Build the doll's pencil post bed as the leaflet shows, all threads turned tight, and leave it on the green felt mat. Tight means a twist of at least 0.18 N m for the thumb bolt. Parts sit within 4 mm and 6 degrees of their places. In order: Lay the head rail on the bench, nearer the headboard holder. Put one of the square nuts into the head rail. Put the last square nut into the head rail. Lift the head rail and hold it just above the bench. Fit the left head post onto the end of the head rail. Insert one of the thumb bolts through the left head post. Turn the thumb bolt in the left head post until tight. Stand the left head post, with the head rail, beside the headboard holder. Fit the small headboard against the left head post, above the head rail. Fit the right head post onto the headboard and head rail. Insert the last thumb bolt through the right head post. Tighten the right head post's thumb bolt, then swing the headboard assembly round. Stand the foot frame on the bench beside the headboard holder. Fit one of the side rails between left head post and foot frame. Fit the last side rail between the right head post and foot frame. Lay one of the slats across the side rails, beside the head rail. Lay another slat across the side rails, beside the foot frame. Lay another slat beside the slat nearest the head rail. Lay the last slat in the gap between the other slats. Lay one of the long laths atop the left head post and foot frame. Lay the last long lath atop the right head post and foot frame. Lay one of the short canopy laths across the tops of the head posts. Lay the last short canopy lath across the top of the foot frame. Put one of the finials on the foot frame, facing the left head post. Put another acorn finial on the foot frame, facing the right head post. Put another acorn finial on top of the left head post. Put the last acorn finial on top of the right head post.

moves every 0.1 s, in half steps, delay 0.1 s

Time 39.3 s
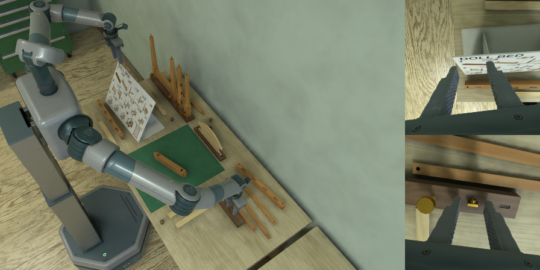C553 R540910437500600500556500417040e482796395 L373843643500600500568500427048e289760635

hold
R499500498500500500460
hold
hold
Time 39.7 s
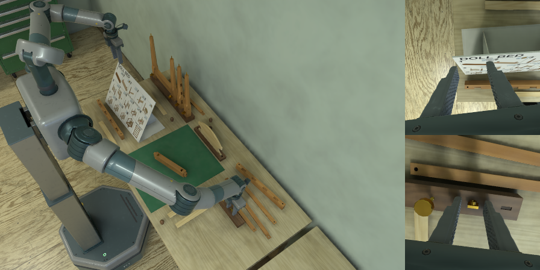C553 R540911437500600500556500417023e482796395 L373843643500600500568500427048e289760635

hold
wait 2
R498484501
R496466501502498499500
R488438508501488497500
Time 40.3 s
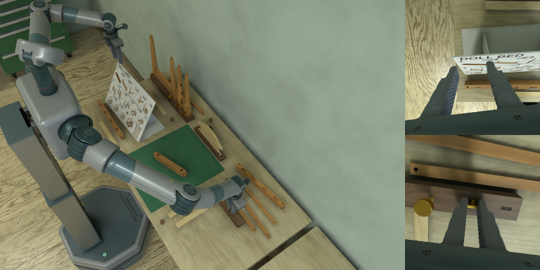C553 R540911437500600500556500417017e482796396 L373843643500600500568500427048e289760635

R475418515501476496500
R464412525500464494500
R454420533500456494500
R448436541500450494500
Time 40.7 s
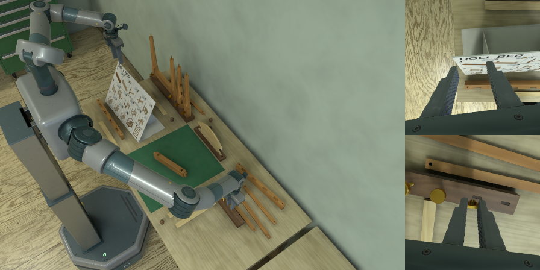C553 R537900440503600500564498424017e481790389 L373843643500600500568500427048e289760635

R443454545500448494500
R442468547500448494500
R440478548500450494500e501488496
R441482550500450494500e502490499
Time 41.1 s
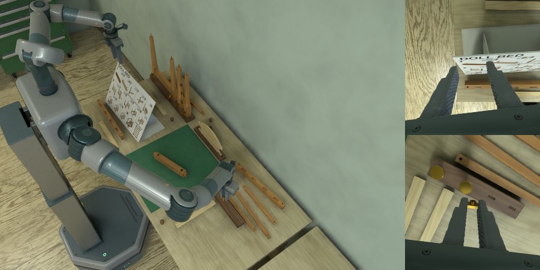C553 R529892447506600501583495445017e480785384 L373843643500600500568500427048e290760635

R439486550500450494500e503494503
R437490551500450494500e504498507
R437492551500450494500
R438494553500448494500
